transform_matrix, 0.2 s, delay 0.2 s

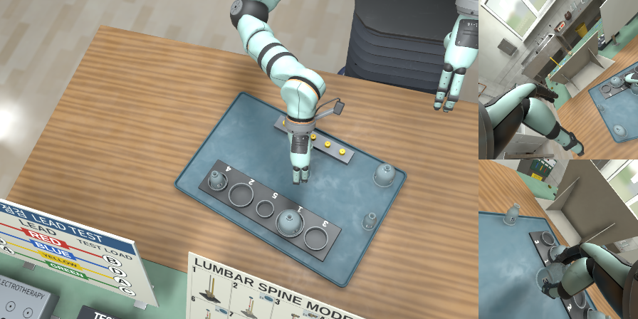R 562 -193 91, 0 0 -100, 100 9 0, 35, tips 13 14 104, 20 61 105, 5 62 105. L 494 24 415, 0 0 -100, -100 0 0, 81, tips 13 10 103, 18 -89 104, 3 -90 105. Camera 991 -110 1103, -37 -21 -90, -26 96 -11
right matrix: -0.085 0.996 -0.003 0.562 0.996 0.085 0.000 -0.193 0.000 -0.003 -1.000 0.091; gripper: 0.035; thumb: 0.013 0.014 0.104; index: 0.020 0.061 0.105; middle: 0.005 0.062 0.105
left matrix: 0.000 -1.000 0.003 0.494 -1.000 0.000 0.004 0.024 -0.004 -0.003 -1.000 0.415; gripper: 0.081; thumb: 0.013 0.010 0.103; index: 0.018 -0.089 0.104; middle: 0.003 -0.090 0.105

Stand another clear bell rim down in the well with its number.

right matrix: -0.085 0.996 0.000 0.650 0.996 0.085 -0.001 -0.152 -0.001 0.000 -1.000 0.099; gripper: 0.019; thumb: 0.013 0.029 0.101; index: 0.019 0.055 0.104; middle: 0.005 0.055 0.103
left matrix: 0.000 -1.000 0.002 0.495 -1.000 0.000 0.004 0.024 -0.004 -0.002 -1.000 0.415
